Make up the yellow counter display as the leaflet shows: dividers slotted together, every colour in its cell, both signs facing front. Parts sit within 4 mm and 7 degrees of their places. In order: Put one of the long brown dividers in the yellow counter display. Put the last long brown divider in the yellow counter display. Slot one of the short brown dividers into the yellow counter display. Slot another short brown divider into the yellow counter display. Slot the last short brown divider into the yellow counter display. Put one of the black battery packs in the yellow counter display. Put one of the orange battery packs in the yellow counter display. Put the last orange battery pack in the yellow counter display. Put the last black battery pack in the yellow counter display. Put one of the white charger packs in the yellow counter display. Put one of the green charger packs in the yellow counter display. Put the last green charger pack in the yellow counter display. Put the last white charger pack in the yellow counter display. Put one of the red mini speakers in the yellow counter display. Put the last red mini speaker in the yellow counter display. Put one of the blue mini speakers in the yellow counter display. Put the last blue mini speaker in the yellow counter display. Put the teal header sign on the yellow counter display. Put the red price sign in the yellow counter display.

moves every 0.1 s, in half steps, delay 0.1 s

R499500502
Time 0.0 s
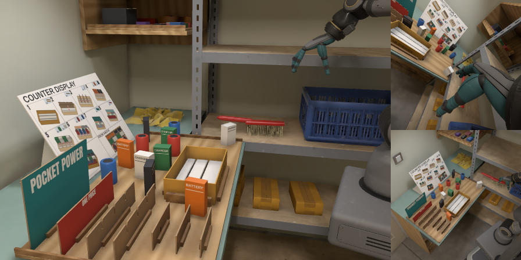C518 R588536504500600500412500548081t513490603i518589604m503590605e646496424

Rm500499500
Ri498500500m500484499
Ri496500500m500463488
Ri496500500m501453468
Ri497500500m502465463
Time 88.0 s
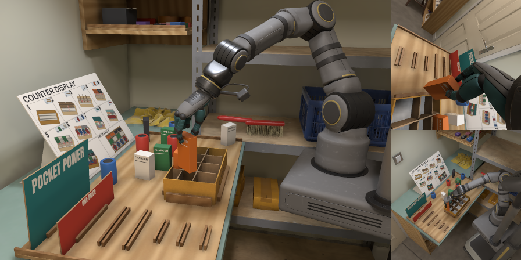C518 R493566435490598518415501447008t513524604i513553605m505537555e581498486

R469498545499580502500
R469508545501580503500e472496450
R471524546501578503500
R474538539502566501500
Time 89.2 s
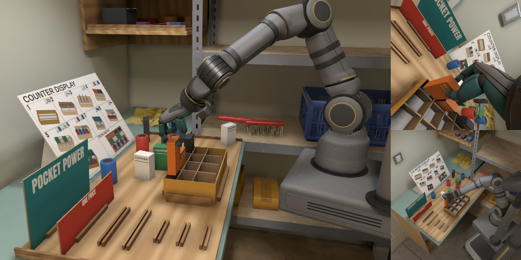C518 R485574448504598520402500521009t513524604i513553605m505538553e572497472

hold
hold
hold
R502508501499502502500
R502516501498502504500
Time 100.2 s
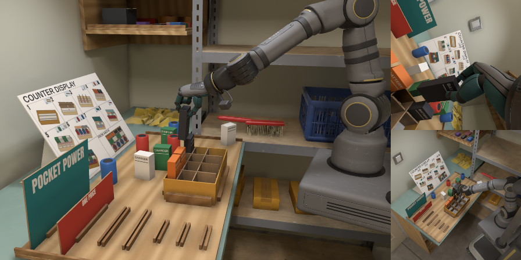C518 R492561476477586546406468513011t512522604i513552605m506538552e596492466

R501512503
R501540503
R501566503
R499572502t501512497i502491498
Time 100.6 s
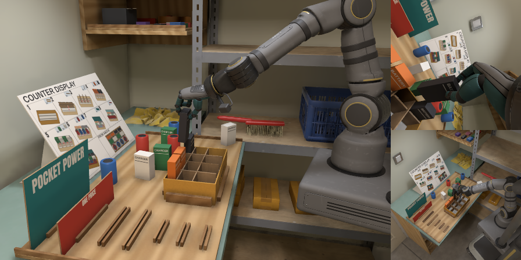C518 R492565476477586546406468513011t512522604i513552605m506538552e595493467

R499560502
R500536500
hold
hold
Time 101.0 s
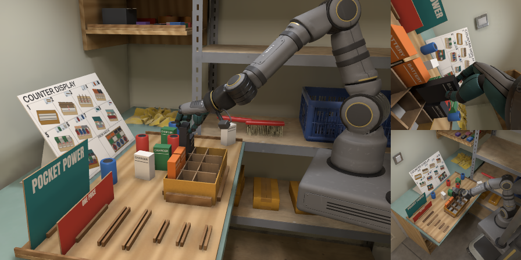C518 R491574476477586546406468513011t513522604i514553606m506538552e589495472

R501500503
hold
hold
hold
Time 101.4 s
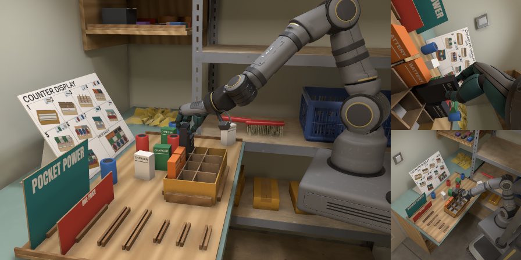C518 R492575476477586546406468513011t513522604i514553606m506538552e589495472

hold
hold
R499502502497506497500
R499508502496512494500
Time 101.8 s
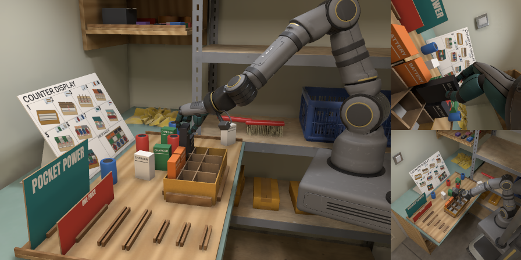C518 R492575476477586546406468513011t513522604i514553606m506538552e589495472

R499524502
R500538500
R500550500
R501552503
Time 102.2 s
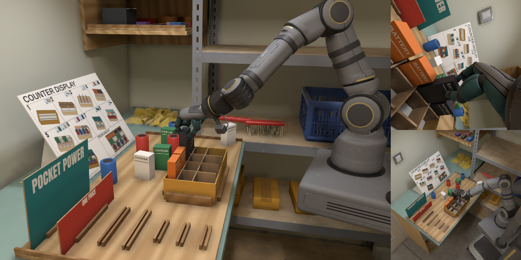C518 R492579476482587545406471518011t513522604i514553606m506538552e585497474

R500546500
R501536503
R502524501
R502514501
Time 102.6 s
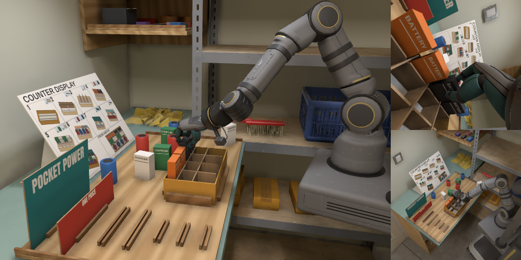C518 R492587476482587545406471518011t513522604i514553606m506538552e580500476

hold
hold
R499500502
hold
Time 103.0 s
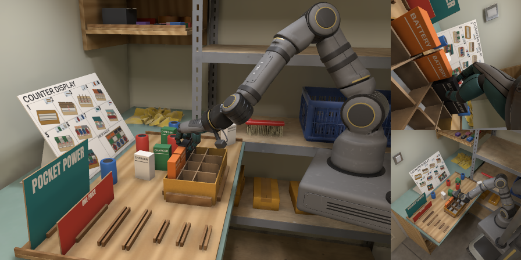C518 R492588476482587546406471518011t513522604i514553606m506538552e579501477

hold
hold
Rt501506499i500495499
Rt501500500i500499500
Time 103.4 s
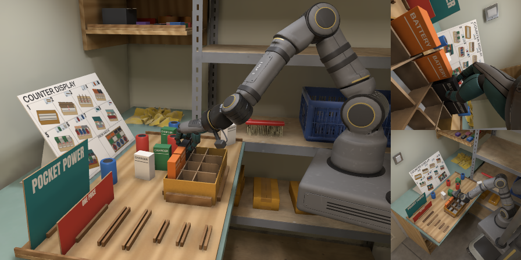C518 R491588476482587545406471518011t513522604i514553606m506538552e579501477

R502496501t500499500i500501500
R502494501t500498500i501501500
R502484501i500502500
R499468502t500497500i500503500
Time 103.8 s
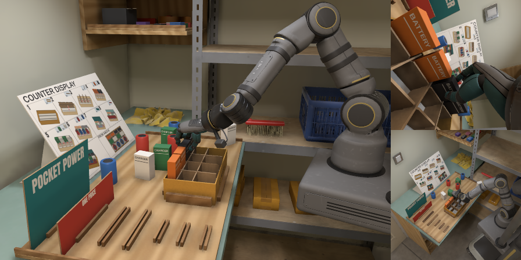C518 R492587476482587545406471518014t513520605i514555606m506538552e579501477

R497434503498502499500t500495500i500507500m500499504
R488410501495502498500t500497500i499506499m500499505
R456410500479506493500i499504499m500500505
R418436496462512487500m500500505e471524531
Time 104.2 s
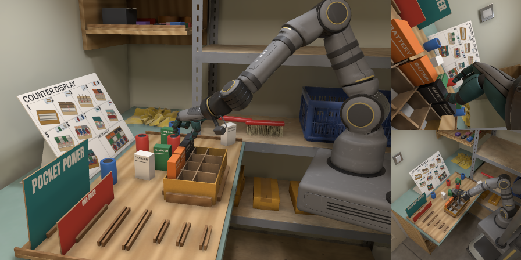C518 R491577476483588544406472520020t513517605i513561606m506537556e584498474

R388488496448516483500t500495500i500506500m500500505
R376534499444516484500t500489500i500511500m500499504
R382566500446516484500t500484500i500515500
R395576499451514487500
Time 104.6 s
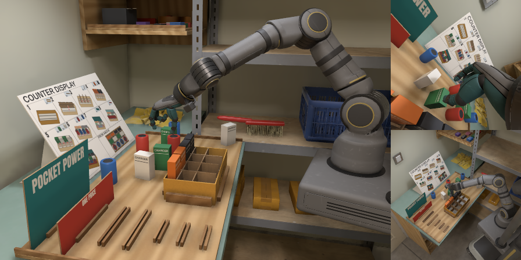C518 R474575475494598519406488533030t513510605i513569605m506537562e576505480

R428570500465510491500
R458558501479506497500
R484536502i500501500
hold
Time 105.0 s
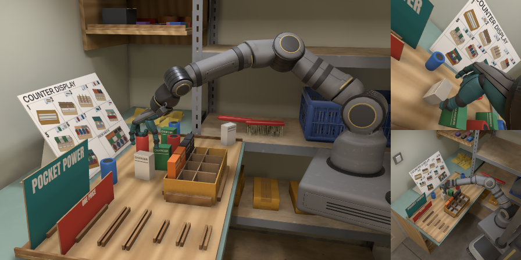C518 R462585474501600501408500539044t513500605i513578605m506536562e562520484

hold
R500500500500500500500
hold
hold
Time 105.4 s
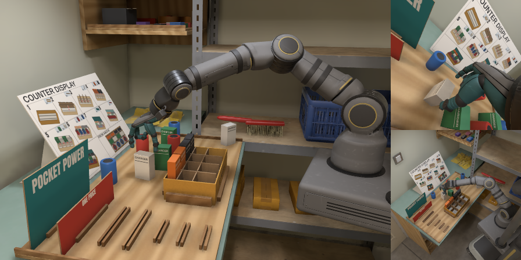C518 R461587474500600500408500540045t513500605i513578605m506536562e561522484

R502500501
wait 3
R501512503
R502526501t500502500i500497500
R502540501t500504500i500494500
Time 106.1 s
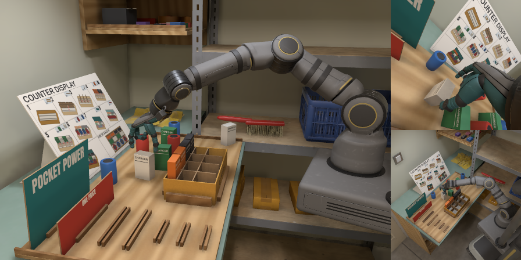C518 R461588474500600500408500540045t513500605i513578605m506536562e561522484

R502542501t500504500
R500530500t500504500i500495500
Rt500504500i500495500
Rt500504500i500495500
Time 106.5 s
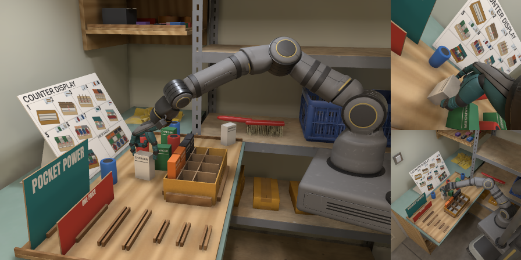C518 R462594473500600500408500540038t513504605i513572605m506536562e559524484

Rt500503500i500495500
Rt500504500i500495500
Rt501500500i500499500
Rt500504500i500495500
Rt501509500i501491499m500500497
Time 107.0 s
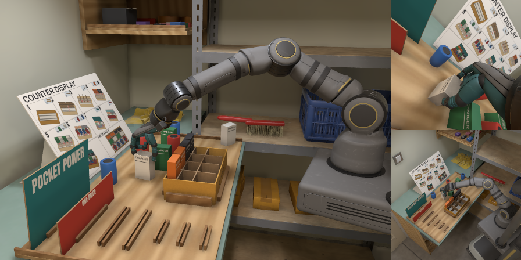C518 R462595473500600500408500540033t513507605i513568605m506536562e559524484

Rt500511500i501489499
hold
R502498501t500512499i501489499m500500497
hold
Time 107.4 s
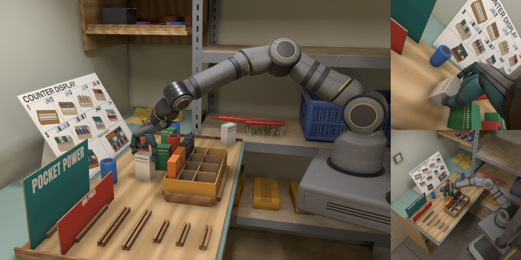C518 R462595473500600500408500540031t513508605i513566605m506536559e559524484

Rm500500497
hold
Ri501488498m500500497
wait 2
R502482501
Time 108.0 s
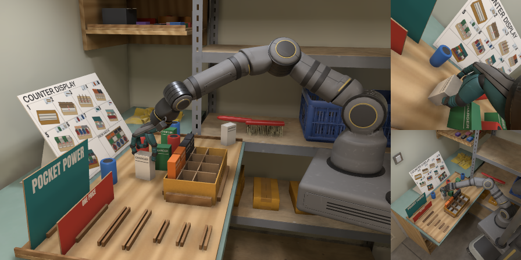C518 R462595473500600500408500540031t513508605i513566605m506537554e559524484

R502460501m500501499e508490506
R504420502500502500500e517478506
R508388506500508500500
R527362512500524500500
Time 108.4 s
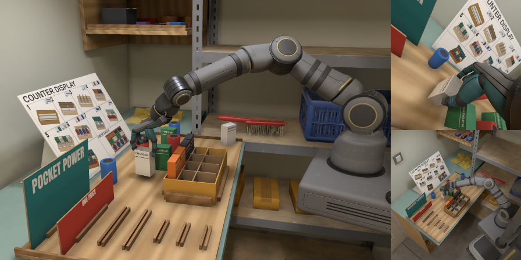C518 R462590473500600500408500540031t513508605i513566605m506537553e560522485

R547358517500542500500
R568372524500560500500
R579394529500572500500
R586416532501580498500
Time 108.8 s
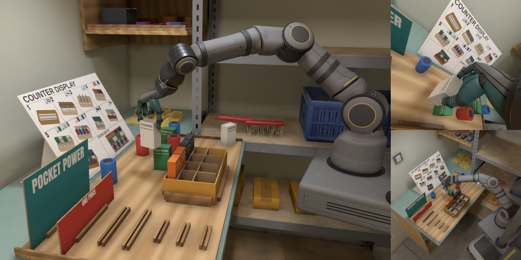C518 R468568475500600500418500557031t513508605i513566605m506537553e567512482

R590430534501582498500e536462474
R590436534501584498500
R592438535501584498500
R590444534501584498500
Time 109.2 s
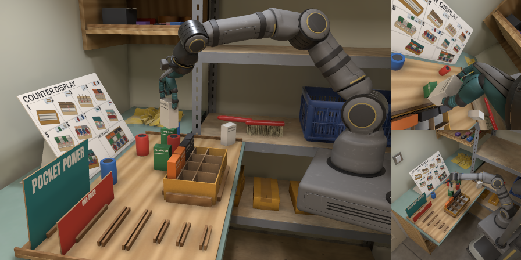C518 R482555481499600500451500587031t513508605i513566605m506537553e574505477

R590454534501584498500
R586484532501582498500
R580520531498576499500
R559570524499556497500
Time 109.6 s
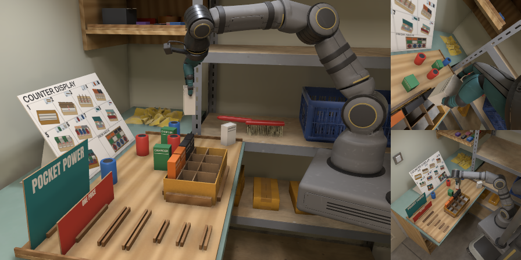C518 R495547485499600500490500599031t513508605i513566605m506537553e578501474

R537606516501534498500e493508516
R516628507501516498500e482516520
R507626503e478520521
R504604502e477520516
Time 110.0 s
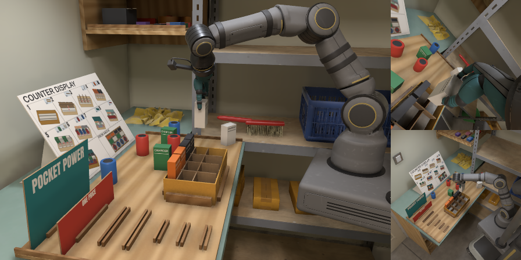C518 R504559489500600500520500598031t513508605i513566605m506537553e578502476

R502576501
R502544501
hold
hold
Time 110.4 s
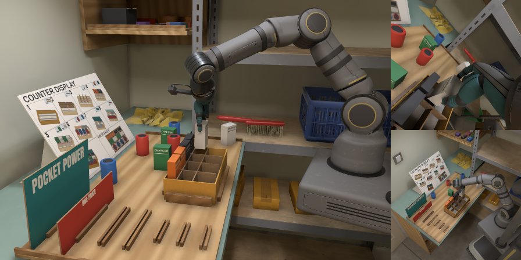C518 R504576489500600500522500598031t513508605i513566605m506537553e574505478

hold
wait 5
R498504504
R497510507500498500500
R495526506
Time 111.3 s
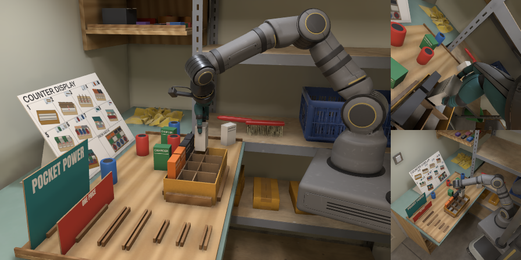C518 R504577489500600500522500598031t513508605i513566605m506537553e574505478

R498540504
R499550502
R500552500
R500546500
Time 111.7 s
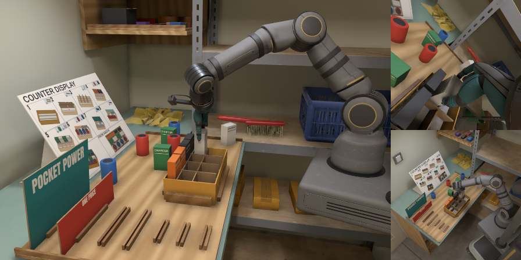C518 R504584489500600500521500598031t513508605i513566605m506537553e572507479

R502536501
R502524501
R501514503
hold
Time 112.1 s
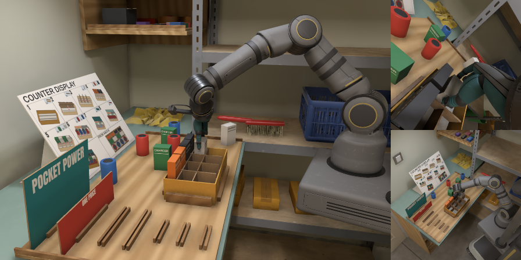C518 R504590489500600500521500598031t513508605i513566605m506537553e570509480

hold
hold
R500498500t501509499i500492499
Rt500503500i500497500
Rt500499500i500501500
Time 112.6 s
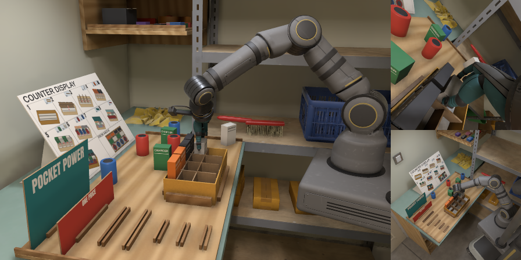C518 R504590489500600500521500598032t513508604i513566605m506537553e570509480

R502494501t500499500
R501482503t500498500i500502500
R501462503t500498500i500502500
R497428507500496500500t500494500i500507500m500500501
R491402516500486500500t500495500i500507500m500499505e535472496
